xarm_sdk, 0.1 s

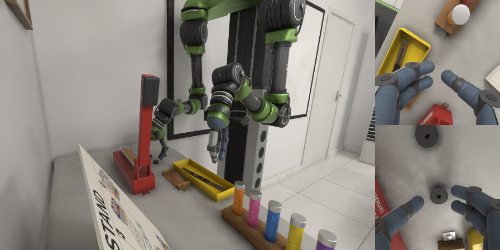R 384 -146 832, -1 0 -100, -97 24 1, 35, tips 0 -27 145, 12 26 146, -12 25 147. L 414 225 967, 0 0 -100, 94 34 0, 9, tips 0 13 145, 12 -12 146, -12 -13 146. Base. Camera 818 529 1176, -67 -71 -23, -73 68 2
right.set_servo_cartesian([384.1, -145.8, 832.4, 179.7, -0.2, -103.7])
right.set_gripper_position(238)
right.move_thumb(0.0, -26.6, 144.9)
right.move_index(11.5, 26.0, 146.3)
right.move_middle(-11.5, 25.4, 146.6)
left.set_servo_cartesian([414.3, 224.6, 967.2, 180.0, -0.1, 110.1])
left.set_gripper_position(61)
left.move_thumb(0.0, 13.5, 145.0)
left.move_index(11.5, -12.4, 146.1)
left.move_middle(-11.5, -12.9, 146.4)
base.move(0.0, 0.0, 0.0)

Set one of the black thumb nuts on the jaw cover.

right.set_servo_cartesian([384.7, -146.2, 817.4, 179.7, -0.2, -103.7])
right.set_gripper_position(143)
right.move_thumb(0.0, -21.4, 145.4)
right.move_index(11.5, 20.2, 146.2)
right.move_middle(-11.5, 19.2, 146.5)
left.set_servo_cartesian([414.3, 224.7, 967.3, 180.0, 0.0, 110.1])
left.set_gripper_position(62)
left.move_thumb(0.0, 13.7, 145.1)
left.move_index(11.5, -12.7, 146.2)
left.move_middle(-11.5, -13.2, 146.0)
